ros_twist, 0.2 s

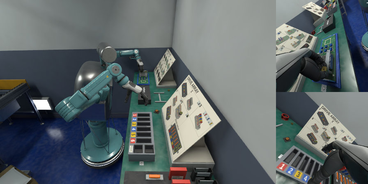R 339 -419 241, 0 0 -100, 94 -35 0, 96, tips 15 -12 123, 21 106 124, 4 106 125. L 523 458 63, 0 0 -100, -43 90 0, 14, tips 15 -32 124, 24 -61 125, 6 -61 125. Base. Camera 255 -1069 701, 13 85 -52, 99 -17 -3

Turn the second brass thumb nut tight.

right_twist: {linear: {x: 0.000, y: 0.000, z: 0.000}, angular: {x: 0.00, y: 0.00, z: 0.00}}
right_gripper: {position: 0.096}
right_thumb: {thumb_x: 0.000, thumb_y: 0.000, thumb_z: 0.000}
right_index: {index_x: 0.000, index_y: 0.000, index_z: 0.000}
right_middle: {middle_x: 0.000, middle_y: 0.000, middle_z: 0.000}
left_twist: {linear: {x: 0.003, y: 0.003, z: 0.010}, angular: {x: -0.03, y: 0.00, z: 1.02}}
left_gripper: {position: 0.012}
left_thumb: {thumb_x: -0.005, thumb_y: 0.055, thumb_z: 0.015}
left_index: {index_x: 0.005, index_y: -0.030, index_z: 0.005}
left_middle: {middle_x: 0.001, middle_y: -0.026, middle_z: 0.010}
cmd_vel: {linear: {x: 0.000, y: 0.000}, angular: {z: 0.00}}
